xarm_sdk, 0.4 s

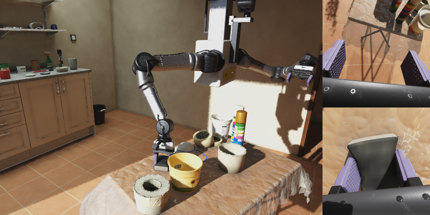R 25 -644 733, 10 -24 -97, -93 -38 0, 57. L 468 80 1063, -14 -78 -61, -99 17 2, 94. Base. Camera 554 -1397 1308, -56 77 -31, 81 58 0
right.set_servo_cartesian([24.5, -643.6, 732.8, -179.8, -15.1, -68.0])
right.set_gripper_position(519)
left.set_servo_cartesian([467.6, 80.4, 1063.2, 178.3, -52.7, -98.2])
left.set_gripper_position(850)
base.move(0.0, 0.0, 0.0)

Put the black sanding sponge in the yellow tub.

right.set_servo_cartesian([23.5, -697.2, 731.5, -180.0, -15.0, -68.0])
right.set_gripper_position(506)
left.set_servo_cartesian([466.9, 80.2, 1063.0, 178.2, -52.8, -98.1])
base.move(-0.1, 0.0, 0.0)
